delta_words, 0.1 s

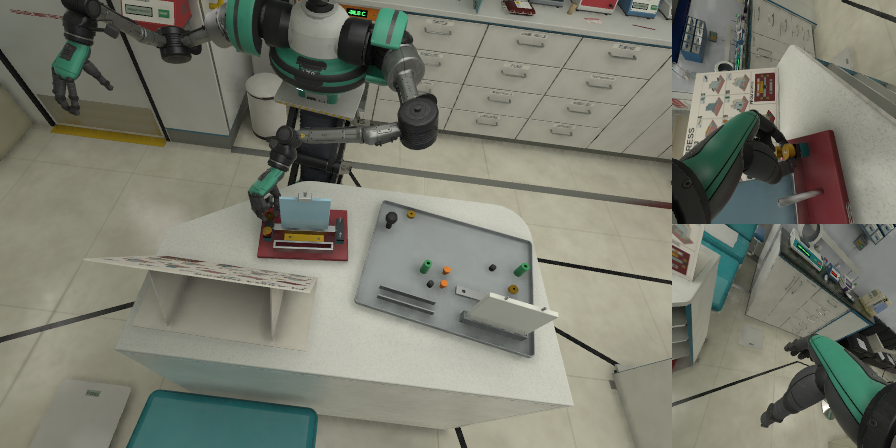R -608 647 802, 0 100 1, -45 1 -89, 96, tips 15 -12 123, 21 106 124, 4 106 125, -13 107 122, -28 104 102. L -123 814 561, 24 83 -51, 88 3 47, 8, tips 16 -30 124, 16 -63 125, 6 -44 72, -10 -40 64, -21 -39 57. Base. Camera 868, 7 83 55, 100 -8 0

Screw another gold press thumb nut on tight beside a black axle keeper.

R right 0t500500500 L away 2 cw 9 close 8t501476492i504525489m500500497r500500497l501500499 B500500500
